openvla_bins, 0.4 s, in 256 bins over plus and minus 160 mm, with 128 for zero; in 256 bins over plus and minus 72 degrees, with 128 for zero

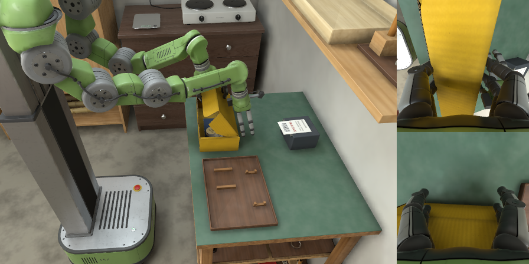R 190 -49 1256, 22 65 73, 10 73 -68, 126, tips 18 -73 147, 18 73 147, -18 72 146, -18 -77 145. L 63 -147 1248, 31 68 67, 95 -28 -16, 55, tips 19 42 145, 18 -29 145, -18 -31 145, -18 42 146. Base. Camera 894, 0 -73 -68

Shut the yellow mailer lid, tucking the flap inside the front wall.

128 128 128 128 128 128 255 128 128 128 128 128 128 128 128 128 128 129 128 127 125 126 128 128 128 98 128 143 129 128 124 127 128 124 127 128 142 130 128 128 128
